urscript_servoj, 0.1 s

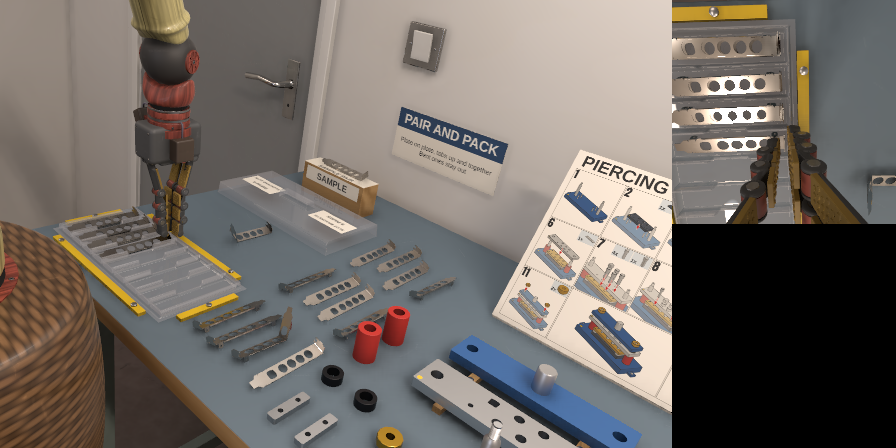R joints -23 4 42 110 -1 22 113, 420 163 34, 3 0 -100, 100 1 3, 8. Torso joints 243. Base. Camera -69 -593 485, 70 57 -42, 68 -72 16
servoj([-0.4009, 0.0660, 0.7354, 1.9184, -0.0241, 0.3913, 1.9805])
rq_move(240)
set_torso([0.243])
set_base([0.000, 0.000, 0.0000])

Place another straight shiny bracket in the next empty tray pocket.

rq_move(230)
set_base([0.000, 0.000, 0.0001])
